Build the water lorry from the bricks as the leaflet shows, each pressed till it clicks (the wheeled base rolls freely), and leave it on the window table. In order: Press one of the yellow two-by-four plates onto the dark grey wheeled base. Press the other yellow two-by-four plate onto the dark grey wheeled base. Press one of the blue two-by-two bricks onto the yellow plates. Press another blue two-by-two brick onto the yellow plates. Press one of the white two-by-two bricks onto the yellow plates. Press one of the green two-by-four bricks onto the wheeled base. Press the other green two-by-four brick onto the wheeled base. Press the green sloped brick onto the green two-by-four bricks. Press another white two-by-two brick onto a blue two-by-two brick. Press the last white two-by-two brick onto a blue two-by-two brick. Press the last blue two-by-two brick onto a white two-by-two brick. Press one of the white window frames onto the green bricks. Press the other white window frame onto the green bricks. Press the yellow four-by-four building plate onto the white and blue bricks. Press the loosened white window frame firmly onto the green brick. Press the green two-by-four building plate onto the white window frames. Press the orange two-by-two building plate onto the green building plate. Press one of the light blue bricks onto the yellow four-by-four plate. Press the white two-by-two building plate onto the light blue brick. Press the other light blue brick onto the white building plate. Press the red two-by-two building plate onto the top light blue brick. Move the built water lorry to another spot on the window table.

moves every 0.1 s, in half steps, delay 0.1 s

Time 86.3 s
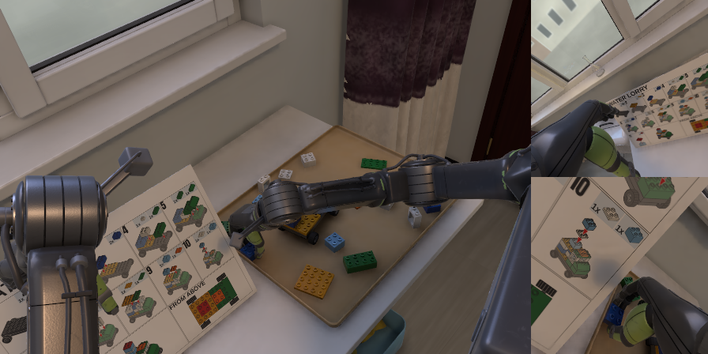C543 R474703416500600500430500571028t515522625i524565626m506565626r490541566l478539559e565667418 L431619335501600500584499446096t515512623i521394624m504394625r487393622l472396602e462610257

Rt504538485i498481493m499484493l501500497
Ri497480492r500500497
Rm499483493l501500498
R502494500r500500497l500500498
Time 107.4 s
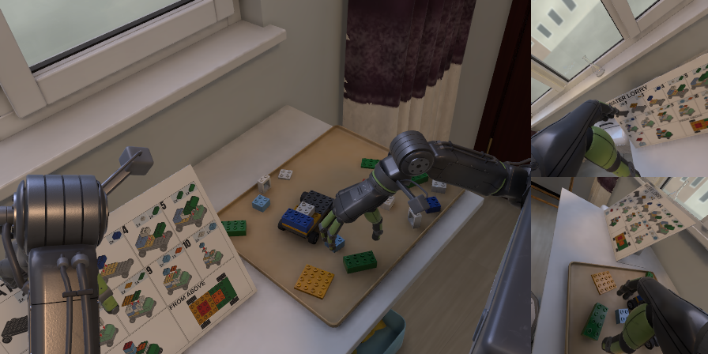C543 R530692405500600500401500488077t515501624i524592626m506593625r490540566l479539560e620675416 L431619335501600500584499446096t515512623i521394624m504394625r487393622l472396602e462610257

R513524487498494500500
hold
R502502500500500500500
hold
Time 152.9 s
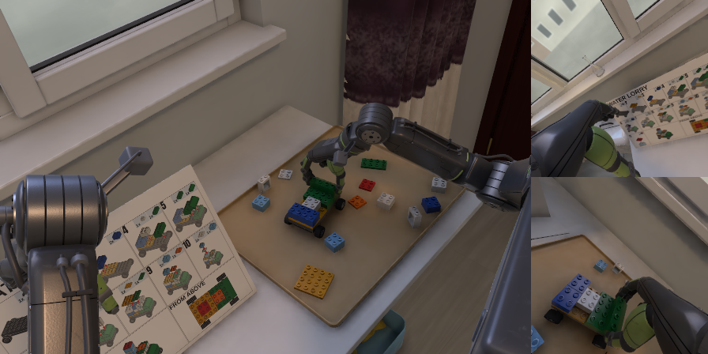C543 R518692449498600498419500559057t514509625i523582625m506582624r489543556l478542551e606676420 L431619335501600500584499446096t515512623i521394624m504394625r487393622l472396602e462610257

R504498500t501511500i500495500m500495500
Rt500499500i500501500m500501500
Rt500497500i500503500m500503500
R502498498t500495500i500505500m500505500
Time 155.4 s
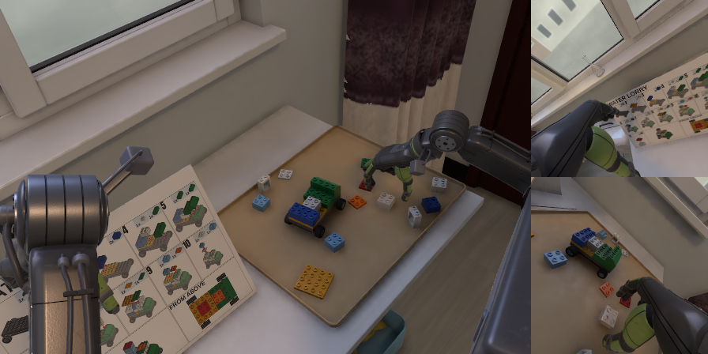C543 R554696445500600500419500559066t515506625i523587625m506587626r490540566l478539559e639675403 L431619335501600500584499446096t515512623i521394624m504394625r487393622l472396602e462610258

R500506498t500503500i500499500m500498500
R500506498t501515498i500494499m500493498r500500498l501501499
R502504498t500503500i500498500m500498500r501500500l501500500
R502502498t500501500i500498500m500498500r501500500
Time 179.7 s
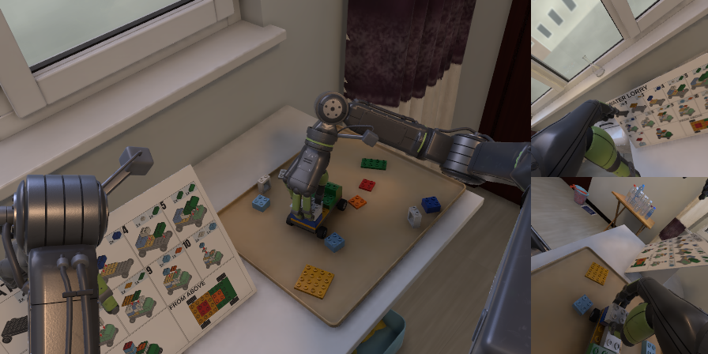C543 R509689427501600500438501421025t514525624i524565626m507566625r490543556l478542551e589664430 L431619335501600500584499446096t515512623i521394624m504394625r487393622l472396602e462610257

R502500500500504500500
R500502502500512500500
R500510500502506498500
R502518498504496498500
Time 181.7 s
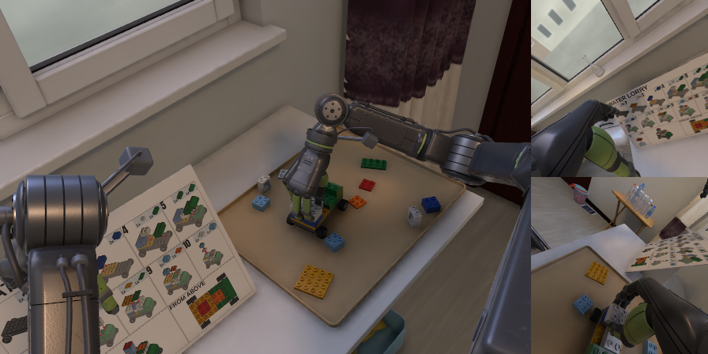C543 R509690427501600501438501421025t514524624i523564625m506565624r490543556l478542551e589664430 L431619335501600500584499446096t515512623i521394624m504394625r487393622l472396602e462610257

R502498500t501510498i499495499m500495499
Rt500499500i500501500m500501500
Rt500497500i500503500m500503500
Rt500496500i500505500m500505500
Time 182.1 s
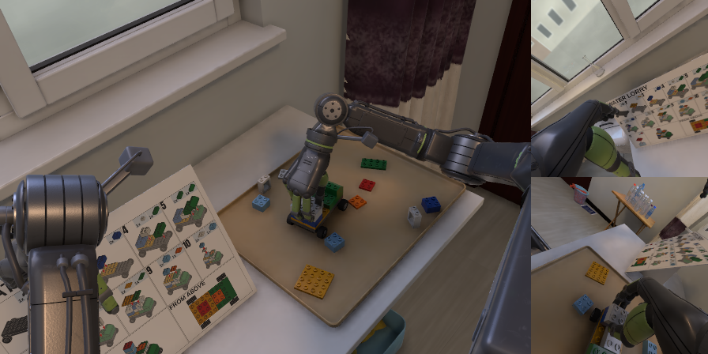C543 R509689427501600501438501421028t514523624i523565626m506566625r490543556l478542551e589664430 L431619335501600500584499446096t515512623i521394624m504394625r487393622l472396602e462610257

R502496500t500492500i500512500m500512500r500498504l501498502
R502480500t501494500m500509500r500499503l500499503
R508464499t501497500i500507500r500498507l501498506
R535458504500504500500i500501500r500499504l500499504
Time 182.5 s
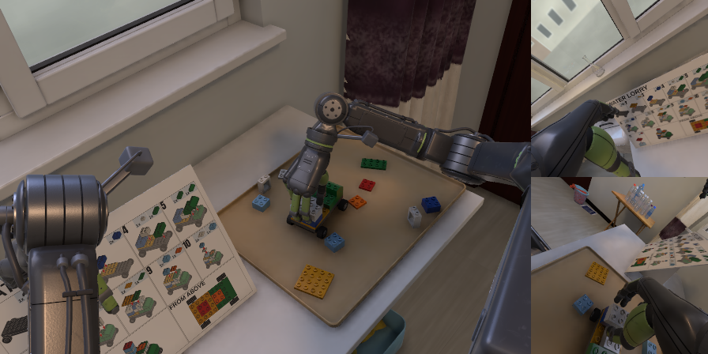C543 R509688427501600501438501421045t514516624i523575626m506576625r490542558l478540553e589664430 L431619335501600500584499446096t515512623i521394624m504394625r487393622l472396602e462610257

R564458511500512500500t500501500
R582476515500518500500r500500502l500500502
R591496518498524500500r500500502
R591510518498528500500r500500502e611496488
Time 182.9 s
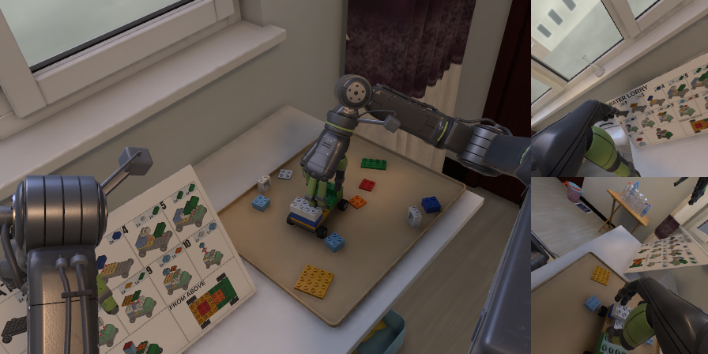C543 R521681429501600501432501427046t515516624i523577626m506577625r490541562l478539557e601661432 L431619335501600500584499446096t515512623i521394624m504394625r487393622l472396602e462610257

R588516516500532500500r500500502l501500502e612492478
R586520515500534500500e611488470
R586520515500534500500r500499501e604488460
R586522515500532498500r500499501e589502448
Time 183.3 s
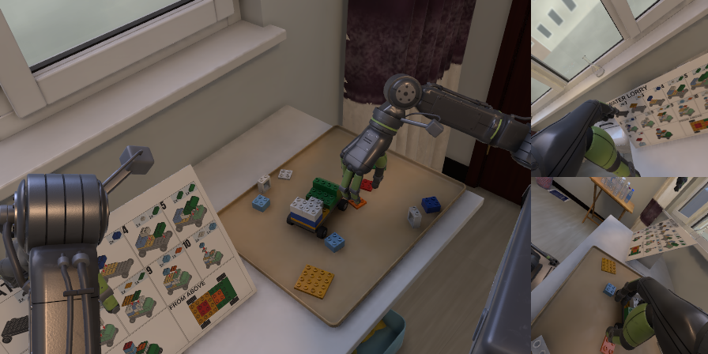C543 R541684433500600500416500445046t515516624i523577626m506577625r490541565l479539559e627659428 L431618335501600500584499446096t515512623i521394624m504394625r487393622l472396602e462610257

R586522517500534498500e575516433
R586522515500532500500e564526424
R588524514500530498500
R590526516500526498500
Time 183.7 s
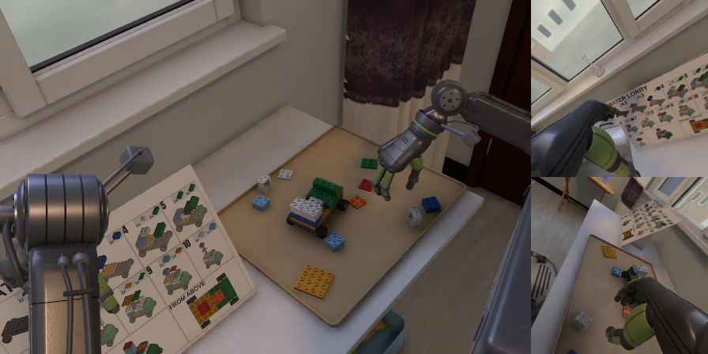C543 R559689437499600500405499468046t515516624i523577626m506577625r490540566l479539560e644662414 L431618335501600500584499446096t515512623i521394624m504394625r487393622l472396602e462610257

R582526515500522498500
R561526509500516498500
R535522504
R516512502500502500500
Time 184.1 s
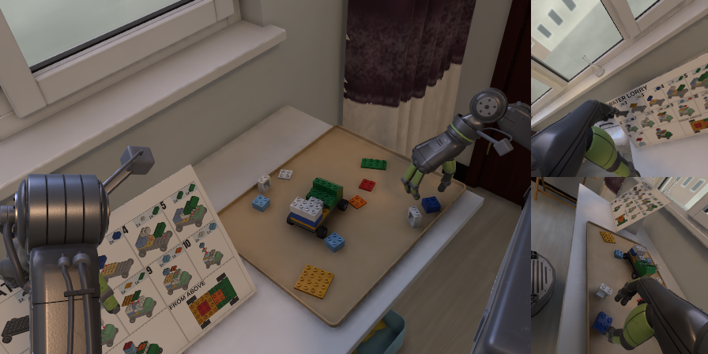C543 R577694440500600500401500484046t515516624i523577626m506577625r490540566l479539560e653666399 L431618335501600500584500446096t515512623i521394624m504394625r487393622l472396602e462610258

hold
hold
hold
hold
hold
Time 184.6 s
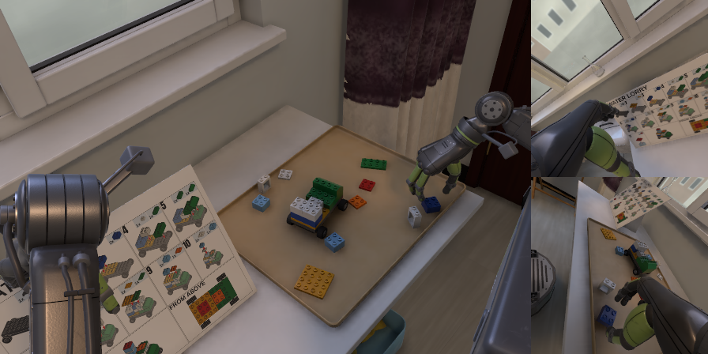C543 R579696441500600500401500485045t515516624i523577626m506577625r490540566l479539560e653667397 L431618335501600500584500446096t515512623i521394624m504394625r487393622l472396602e462610258

R498498498
hold
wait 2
R500506498
R500516498
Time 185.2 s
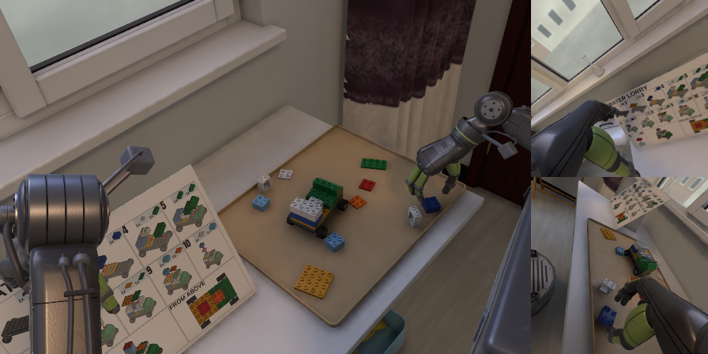C543 R578696441500600500401500485045t515516624i523577626m506577625r490540566l479539560e653667397 L431618335501600500584500446096t515512623i521394624m504394625r487393622l472396602e462610258

R502526498
R502530498
R500524498
R500514500
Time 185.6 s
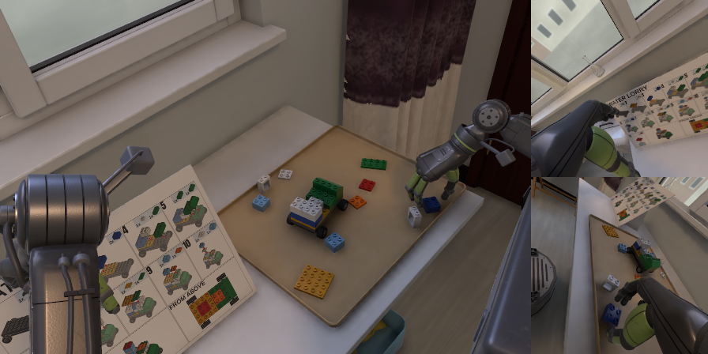C543 R578701440500600500401500485045t515516624i523577626m506577625r490540566l479539560e653668395 L431618335501600500584500446096t515512623i521394624m504394625r487393622l472396602e462610258

R500506498
R500502498
hold
hold
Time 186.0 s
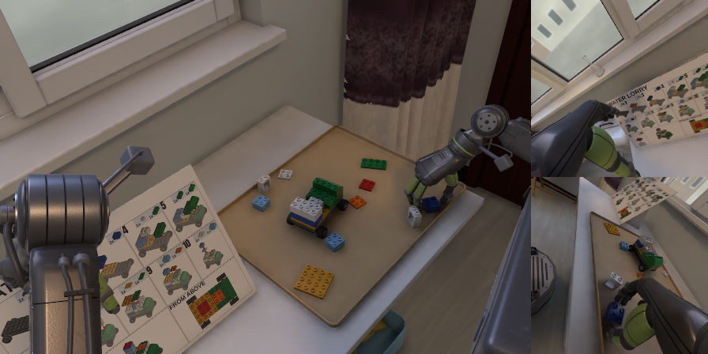C543 R578704441500600500401500485045t515516624i523577626m506577625r490540566l479539560e653669395 L431618335501600500584500446096t515512623i521394624m504394625r487393622l472396602e462610258

Rt500505500i500495500m500496500
hold
Ri500495500m500496501
Rt500504500i500494500m500496501
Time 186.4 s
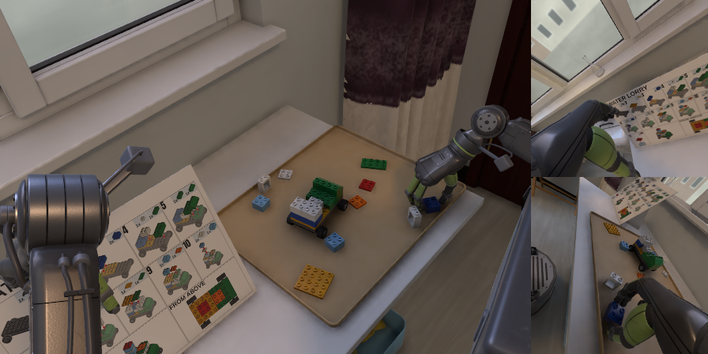C543 R578704441500600500401500485038t515520624i523572626m506574625r490540566l479539560e653669395 L431618335501600500584500446096t515512623i521394624m504394625r487393622l472396602e462610258

Rt500504500i500494500m500496500
Ri500494500m500494500
Rt500504500i500494500m500494500
Rt500499500i500499500m500495500
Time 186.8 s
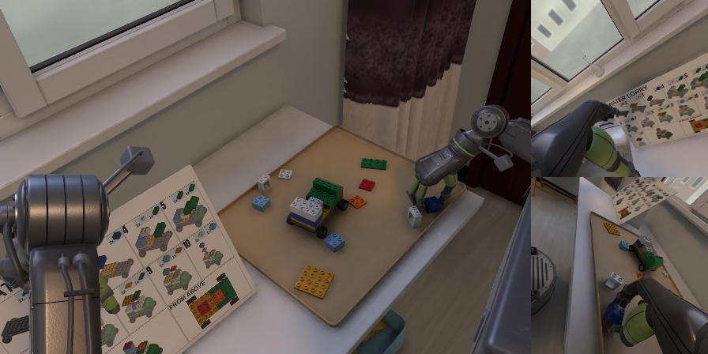C543 R578704441500600500401500485030t515523624i524567626m506569625r490540566l479539560e653669395 L431618335501600500584500446096t515512623i521394624m504394625r487393622l472396602e462610258

Rt500501500i500498500m500499500
Rt501515496i499492497m500494497r500500499l500500499
Rt503530491i498485495m499489495r500500497l500500497
Rt504538485i497481493m499484492
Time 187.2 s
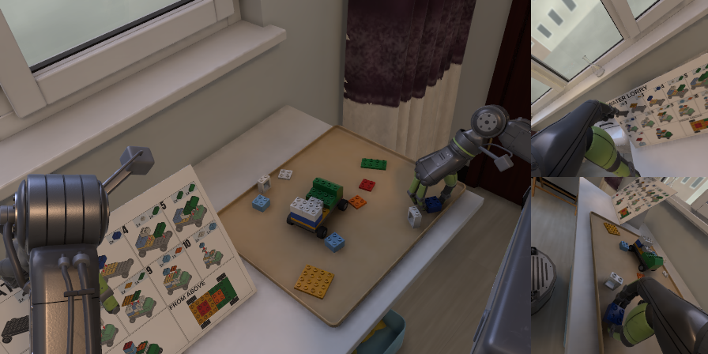C543 R578704441500600500401500485027t515523624i524565626m506566625r490540566l479539559e653669395 L431618335501600500584500446096t515512623i521394624m504394625r487393622l472396602e462610258

Rm499484493r500500497l501500497
Ri498481493r500500497l501501498
R502496500i498480493l501501498
R502490500r500500497l500500498
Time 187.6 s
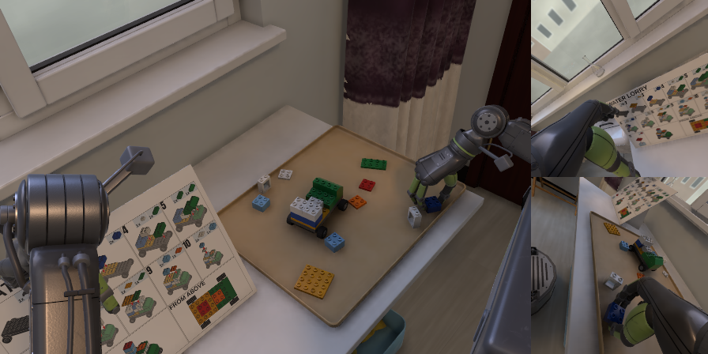C543 R578704441500600500401500485025t515525624i524565625m506566625r490540562l479540556e653669395 L431618335501600500584500446096t515512623i521394624m504394625r487393622l472396602e462610258

R500484498m499483493r500500497l500500498
R496474498
R488464499500502498500r500501497l500501498
R462458498500510498500
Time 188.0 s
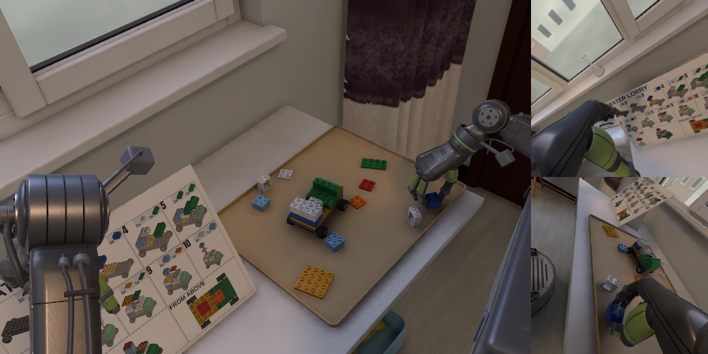C543 R578700441500600500401500485025t515525624i524565626m506566625r490540559l479540553e653668396 L431618335501600500584500446096t515512623i521394624m504394625r487393622l472396602e462610258

R433454497500518500500
R417460497500524500500r499501499l500501499
R413468498502530500500
R413472498502534500500
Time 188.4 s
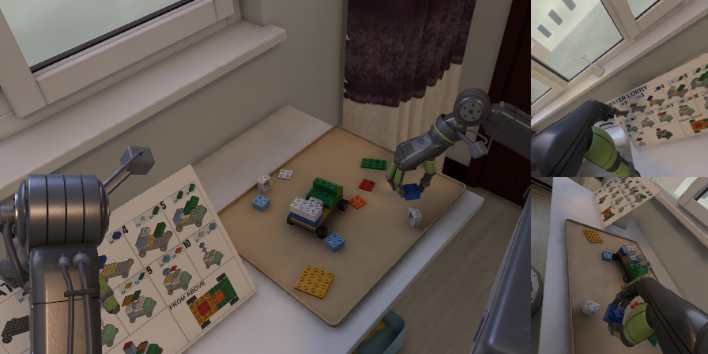C543 R563691440501600500400501500025t515525624i524565626m506566625r490541557l478541552e648667405 L431618335501600500584500446096t515512623i521394624m504394625r487393622l472396602e462610258

R415476495500536502500r500502499l500500499e447506546
R415478495500536502500e436510543
R417480495500536502500e426510542
R415480495500536502500e414514540
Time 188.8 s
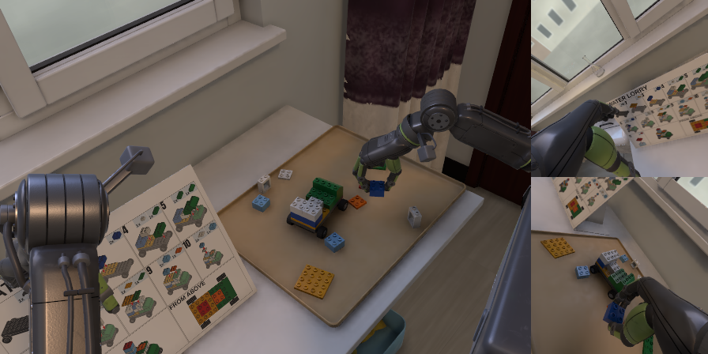C543 R544686440501600500404501527025t515525624i524565626m506566625r490543556l478542551e636667416 L431618335501600500584500446096t515512623i521394624m504394625r487393622l472396602e462610258

R415482495500536502500e401520531
R413484496500534500500e392522520
R411488494500530500500
R419500495502522502500
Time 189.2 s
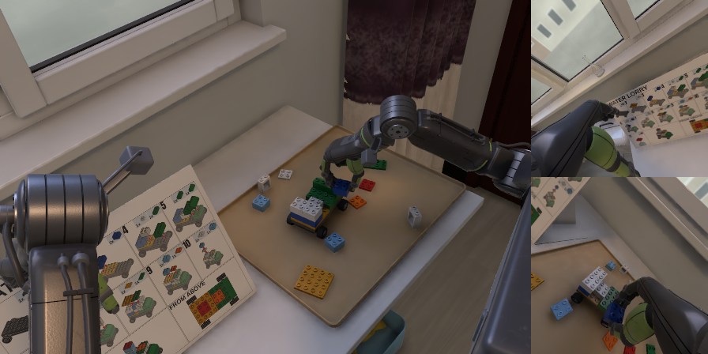C543 R524683439501600500414501551025t515525624i524565626m506566625r490543556l478542551e615671423 L431618335501600500584499446096t515512623i521394624m504394625r487393622l472396602e462610258

R437516497502514502500
R466520498
R490518497
R502510498
